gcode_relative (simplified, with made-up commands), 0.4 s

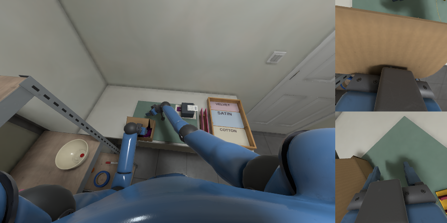R 676 77 88, 36 58 -73, 72 -67 -18, 68. L 484 135 120, 36 -11 -93, -30 -95 0, 45. Base. Head -7 55. Camera 102 -9 895, 57 -7 -82, -12 -99 0

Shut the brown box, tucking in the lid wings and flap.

T1 G91 G1 X0.9 Y-0.6 Z0.0 A0.1 B0.1 C-0.3 S67.9
T2 G91 G1 X3.4 Y0.9 Z0.0
